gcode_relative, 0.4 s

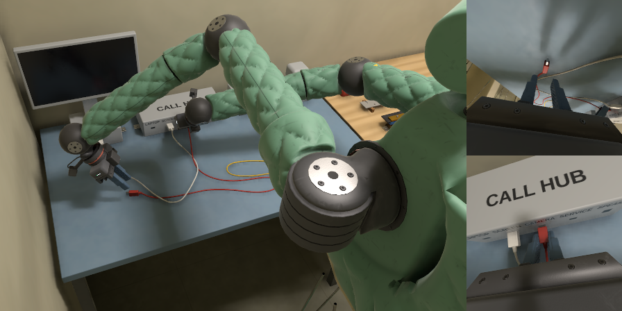R 894 218 39, 64 -1 -77, -1 -100 0, 17. L 671 490 64, -18 -52 -84, 94 -33 0, 28. Base. Camera -269 584 1042, 65 -32 -69, -39 -92 5

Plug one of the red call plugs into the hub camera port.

T1 G91 G1 X8.2 Y0.2 Z0.4 A0.0 B0.0 C0.0 S0.0
T2 G91 G1 X-0.2 Y0.3 Z-26.4 A0.0 B0.0 C1.8 S27.9
